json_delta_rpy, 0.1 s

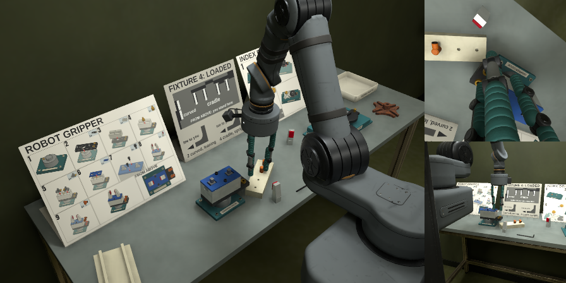R 500 -76 139, 1 0 -100, -97 24 -1, 43. Base. Camera -95 592 884, 61 -52 -59, -65 -76 -1

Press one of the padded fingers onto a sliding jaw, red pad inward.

{"arm": {"position": {"x": -13.7, "y": -14.8, "z": -6.9}, "rotation": {"roll": 0.0, "pitch": 0.2, "yaw": -4.1}, "grip": 0.39}}
